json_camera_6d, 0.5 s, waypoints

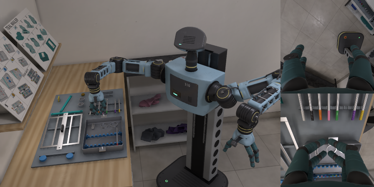R -239 104 1595, 10 85 51, 99 -13 2, 5, tips 19 -11 130, 19 10 129, -19 9 129, -19 -9 129. L 439 266 1192, 6 85 52, -67 -34 65, 112, tips 19 66 131, 19 -66 131, -19 -66 131, -19 66 131. Base. Camera 980, -6 -86 -51
{"right": {"position": [-0.239, 0.104, 1.595], "rotation": [-0.086, -0.503, 0.860, 0.991, -0.133, 0.022], "gripper": 0.005, "thumb": [0.019, -0.011, 0.130], "index": [0.019, 0.010, 0.129], "middle": [-0.019, 0.009, 0.129], "ring": [-0.019, -0.009, 0.129]}, "left": {"position": [0.439, 0.266, 1.192], "rotation": [-0.737, 0.389, -0.553, -0.673, -0.345, 0.655], "gripper": 0.112, "thumb": [0.019, 0.066, 0.131], "index": [0.019, -0.066, 0.131], "middle": [-0.019, -0.066, 0.131], "ring": [-0.019, 0.066, 0.131]}, "base": [0.000, 0.000, 0.000]}

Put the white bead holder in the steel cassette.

{"right": {"position": [-0.317, 0.068, 1.731], "rotation": [-0.088, -0.511, 0.855, 0.996, -0.049, 0.072], "gripper": 0.010, "thumb": [0.019, -0.013, 0.131], "index": [0.019, 0.013, 0.131], "middle": [-0.019, 0.013, 0.131], "ring": [-0.019, -0.013, 0.131]}, "left": {"position": [0.439, 0.266, 1.192], "rotation": [-0.737, 0.389, -0.552, -0.673, -0.345, 0.655], "gripper": 0.112, "thumb": [0.019, 0.066, 0.131], "index": [0.019, -0.066, 0.131], "middle": [-0.019, -0.066, 0.131], "ring": [-0.019, 0.066, 0.131]}, "base": [0.000, 0.000, 0.000]}
